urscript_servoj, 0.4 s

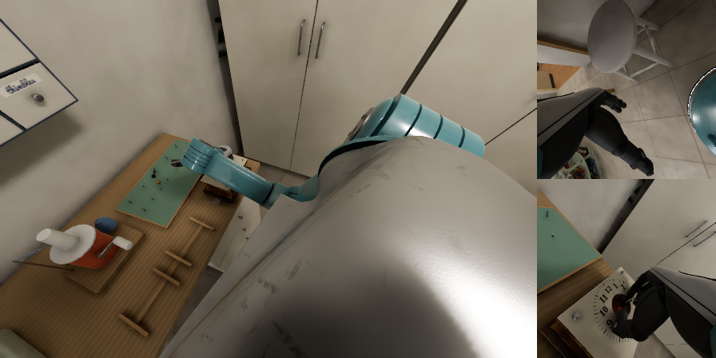R joints 18 7 -12 109 -30 -110 69, 449 -297 844, 1 0 -100, 35 -94 0, 13, tips 17 28 106, 17 68 108, 6 44 74. L joints -17 36 -34 101 7 -83 80, 103 306 611, -63 -10 -77, -52 -69 51, 96, tips 15 12 123, 21 -106 124, 4 -106 125. Torso joints 321. Base. Camera 103 -59 1364, 31 -46 -83, -83 -56 0
servoj([0.3145, 0.1149, -0.2175, 1.9018, -0.5209, -1.9132, 1.2018]) # right
rq_move(220) # right
set_thumb([0.017, 0.028, 0.106]) # right
set_index([0.017, 0.068, 0.108]) # right
set_middle([0.006, 0.044, 0.074]) # right
servoj([-0.2949, 0.6354, -0.6017, 1.7654, 0.1254, -1.4460, 1.3993]) # left
rq_move(0) # left
set_thumb([0.015, 0.012, 0.123]) # left
set_index([0.021, -0.106, 0.124]) # left
set_middle([0.004, -0.106, 0.125]) # left
set_torso([0.321])
set_base([0.000, 0.000, 0.0000])

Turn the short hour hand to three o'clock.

servoj([0.3462, 0.1151, -0.2150, 1.9490, -0.5281, -1.9793, 1.1569]) # right
rq_move(222) # right
set_index([0.017, 0.066, 0.108]) # right
set_middle([0.007, 0.044, 0.074]) # right
set_base([0.000, 0.000, -0.0001])
